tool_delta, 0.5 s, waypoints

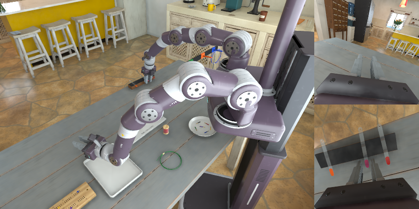R -81 780 1273, -12 98 14, 78 0 62, 26. L -358 683 609, -88 13 46, 46 -3 89, 26. Base. Camera 812, -1 62 79, 100 2 0

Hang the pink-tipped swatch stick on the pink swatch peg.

R500500503500499501500 L500499500500500500500 B500500500
